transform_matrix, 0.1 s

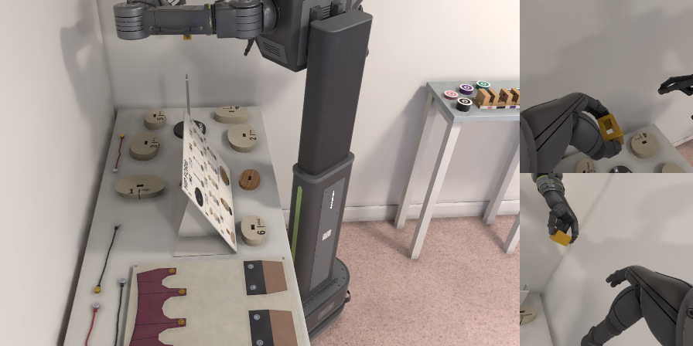R 423 -86 361, 55 26 -79, 82 0 57, 81, tips 13 -11 103, 20 89 104, 5 90 105, -8 34 56, -18 33 50. L 513 87 415, -29 -41 -86, -83 56 1, 35, tips 13 -16 104, 19 -63 105, 5 -63 105, -9 -36 47, -19 -35 43. Base. Camera -931 1120 1124, 56 -56 -60, -69 -73 4
right matrix: -0.148 0.819 0.554 0.423 0.965 -0.001 0.261 -0.086 0.214 0.574 -0.791 0.361; gripper: 0.081; thumb: 0.013 -0.011 0.103; index: 0.020 0.089 0.104; middle: 0.005 0.090 0.105; ring: -0.008 0.034 0.056; little: -0.018 0.033 0.050
left matrix: -0.483 -0.827 -0.288 0.513 -0.717 0.562 -0.411 0.087 0.502 0.008 -0.865 0.415; gripper: 0.035; thumb: 0.013 -0.016 0.104; index: 0.019 -0.063 0.105; middle: 0.005 -0.063 0.105; ring: -0.009 -0.036 0.047; little: -0.019 -0.035 0.043
base: 0.000 0.000 0.000

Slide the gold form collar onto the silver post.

right matrix: -0.148 0.817 0.557 0.419 0.967 0.001 0.256 -0.081 0.209 0.576 -0.790 0.363; thumb: 0.012 -0.010 0.103; index: 0.019 0.089 0.104; middle: 0.005 0.089 0.105; ring: -0.008 0.034 0.055; little: -0.018 0.033 0.051
left matrix: -0.483 -0.827 -0.286 0.509 -0.715 0.562 -0.416 0.093 0.505 0.004 -0.863 0.417; gripper: 0.020; thumb: 0.015 -0.036 0.099; index: 0.019 -0.053 0.103; middle: 0.005 -0.053 0.102; ring: -0.009 -0.035 0.048
base: -0.001 0.001 0.002
